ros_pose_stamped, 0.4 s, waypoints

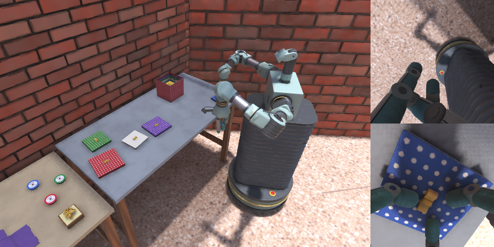R 408 -230 844, 0 0 -100, -74 67 0, 36, tips 0 -26 132, 22 13 132, -22 13 132. L 402 422 1085, 0 0 -100, 69 -72 0, 32, tips 0 -34 130, 16 -14 157, -15 -7 155. Base. Camera 409 1422 1936, 14 -75 -64, -98 -17 -1
right_pose: {position: {x: 0.4085, y: -0.2301, z: 0.8443}, orientation: {x: 0.405, y: -0.915, z: -0.001, w: 0.000}}
right_gripper: {position: 0.0358}
right_thumb: {thumb_x: 0.0000, thumb_y: -0.0261, thumb_z: 0.1322}
right_index: {index_x: 0.0224, index_y: 0.0127, index_z: 0.1324}
right_middle: {middle_x: -0.0223, middle_y: 0.0131, middle_z: 0.1322}
left_pose: {position: {x: 0.4024, y: 0.4218, z: 1.0849}, orientation: {x: -0.927, y: -0.375, z: 0.001, w: 0.001}}
left_gripper: {position: 0.0319}
left_thumb: {thumb_x: 0.0000, thumb_y: -0.0336, thumb_z: 0.1300}
left_index: {index_x: 0.0164, index_y: -0.0144, index_z: 0.1566}
left_middle: {middle_x: -0.0147, middle_y: -0.0074, middle_z: 0.1554}
base: {forward: 0.0000, left: 0.0000, turn_left: 0.000}

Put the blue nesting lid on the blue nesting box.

right_pose: {position: {x: 0.4081, y: -0.2298, z: 0.8362}, orientation: {x: 0.405, y: -0.915, z: 0.000, w: -0.001}}
right_gripper: {position: 0.0357}
right_thumb: {thumb_x: 0.0000, thumb_y: -0.0259, thumb_z: 0.1320}
right_index: {index_x: 0.0225, index_y: 0.0127, index_z: 0.1323}
right_middle: {middle_x: -0.0223, middle_y: 0.0133, middle_z: 0.1321}
left_pose: {position: {x: 0.4024, y: 0.4220, z: 1.0849}, orientation: {x: -0.927, y: -0.375, z: 0.000, w: 0.001}}
left_gripper: {position: 0.0324}
left_thumb: {thumb_x: 0.0000, thumb_y: -0.0333, thumb_z: 0.1301}
left_index: {index_x: 0.0165, index_y: -0.0144, index_z: 0.1568}
left_middle: {middle_x: -0.0150, middle_y: -0.0078, middle_z: 0.1553}
